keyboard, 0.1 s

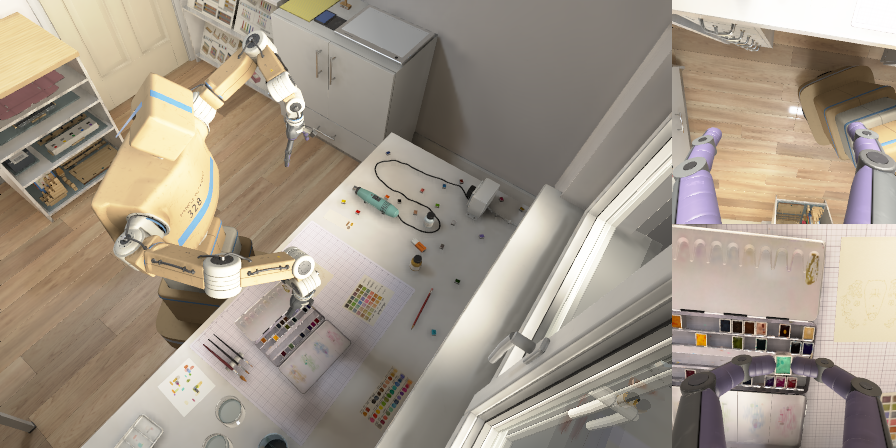R -85 1337 554, -11 99 10, 65 0 76, 13, tips 0 -16 130, 0 14 131. L -116 1215 1124, 0 100 0, -46 0 -89, 126, tips 0 75 146, 0 -74 147. Base. Camera 1406, 2 84 55, 100 -2 0

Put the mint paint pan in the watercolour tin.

R> a3 f3 s21 e1 x3
